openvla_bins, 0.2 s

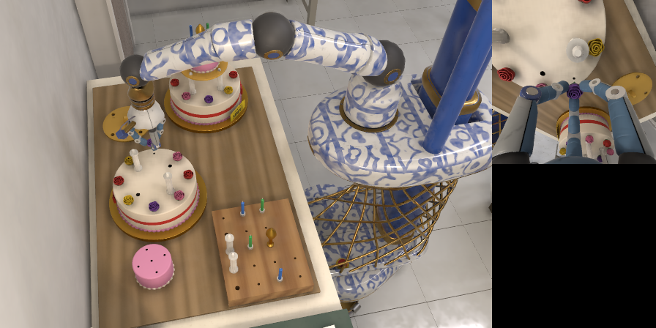R -253 -60 1393, 0 61 79, -46 -70 54, 20, tips 0 -18 146, 16 9 146, -16 9 146. Base. Camera 1217, 0 -61 -79

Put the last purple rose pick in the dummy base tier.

127 129 130 128 128 128 10 128 128 128 128 128 128 128 128 128 128 128 128
